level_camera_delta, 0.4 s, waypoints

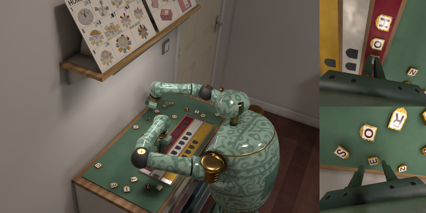R -30 1361 1706, -27 96 2, -7 0 -100, 51. L 46 1370 1389, 0 100 0, -86 0 50, 8. Base. Camera 1407, 2 61 80, 100 -3 0

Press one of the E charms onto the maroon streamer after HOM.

R497510496500500500500 L500506500500500500501 B500500500
